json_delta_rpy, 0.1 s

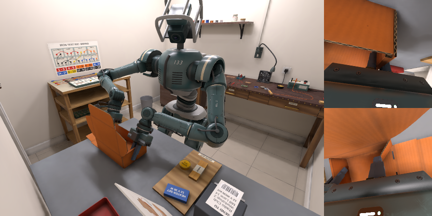R 496 -76 74, 50 20 -84, 5 -98 -20, 0. L 478 94 33, 58 3 -82, -6 100 0, 9. Base. Camera 788 576 551, -65 -62 -44, -69 73 0

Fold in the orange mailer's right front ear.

{"right": {"position": {"x": -19.0, "y": -13.1, "z": 5.8}, "rotation": {"roll": 0.3, "pitch": 3.4, "yaw": 0.9}}, "left": {"grip": 0.00}}
